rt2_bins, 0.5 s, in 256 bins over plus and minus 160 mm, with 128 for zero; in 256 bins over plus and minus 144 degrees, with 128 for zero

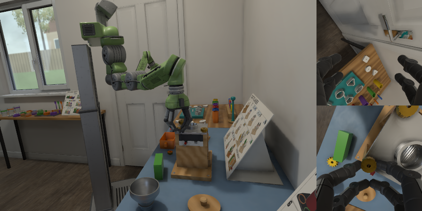R 292 -698 193, 1 0 -100, 100 6 1, 20, tips 18 -18 147, 18 18 146, -18 7 143, -18 -7 143. L 512 429 328, 52 28 -81, 71 38 59, 98, tips 19 57 147, 18 -57 147, -18 -57 147, -18 57 147. Base. Camera 49 -1425 466, 21 95 -21, 97 -24 -8

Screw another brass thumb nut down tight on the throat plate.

0 117 134 128 128 128 85 244 128 129 128 128 128 127 128 128 128 128 128 128 128 128 128 128 128 128 57 128 128 128 128 128 128 128 128 128 128 128 128 128 128 128
